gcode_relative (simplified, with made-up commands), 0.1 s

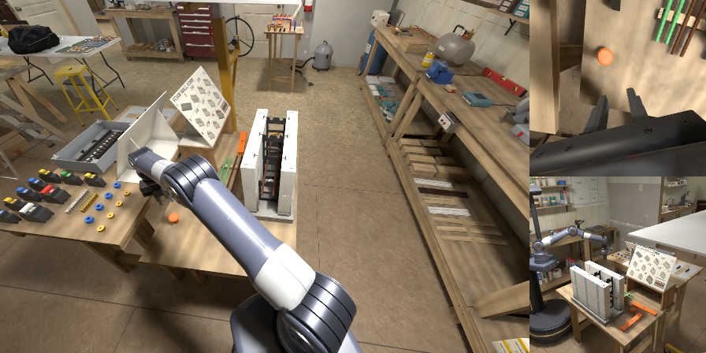R 635 323 230, 0 0 -100, 3 -100 0, 32. Base. Head -20 47. Camera 16 127 920, 64 -24 -73, -35 -94 0

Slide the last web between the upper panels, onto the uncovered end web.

M100 (base) 7.9 29.4 -2.5
